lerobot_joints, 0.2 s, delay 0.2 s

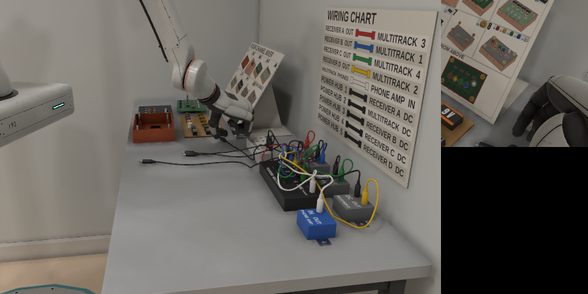R joints -33 49 109 135 33 -142, 535 447 28, -11 35 -93, 83 55 11, 4, tips 24 48 155, 25 86 157, 9 62 106, -14 57 94, -30 55 85. Torso joints 590. Base. Camera 754 -726 422, -20 92 -34, 98 21 0
{"j1.pos": -33.4, "j2.pos": 48.6, "j3.pos": 109.1, "j4.pos": 134.7, "j5.pos": 32.6, "j6.pos": -141.7, "grip.pos": 3, "thumb_x.pos": 24.3, "thumb_y.pos": 48.2, "thumb_z.pos": 154.8, "index_x.pos": 25.2, "index_y.pos": 85.6, "index_z.pos": 156.6, "middle_x.pos": 9.3, "middle_y.pos": 61.9, "middle_z.pos": 105.7, "ring_x.pos": -14.1, "ring_y.pos": 56.8, "ring_z.pos": 94.0, "little_x.pos": -29.9, "little_y.pos": 55.4, "little_z.pos": 84.8, "t1.pos": 589.5, "forward.pos": 0.0, "left.pos": 0.0, "turn_left.pos": 0.0}

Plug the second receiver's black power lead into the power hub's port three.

{"j1.pos": -35.8, "j2.pos": 49.9, "j3.pos": 110.8, "j4.pos": 143.0, "j5.pos": 37.3, "j6.pos": -148.2, "grip.pos": 3, "thumb_x.pos": 24.1, "thumb_y.pos": 47.8, "thumb_z.pos": 155.0, "index_x.pos": 25.4, "index_y.pos": 85.5, "index_z.pos": 157.1, "middle_x.pos": 9.2, "middle_y.pos": 62.0, "middle_z.pos": 105.4, "ring_x.pos": -14.2, "ring_y.pos": 56.8, "ring_z.pos": 94.0, "little_x.pos": -29.4, "little_y.pos": 55.5, "little_z.pos": 84.9, "t1.pos": 589.4, "forward.pos": 0.0, "left.pos": -0.2, "turn_left.pos": 0.0}
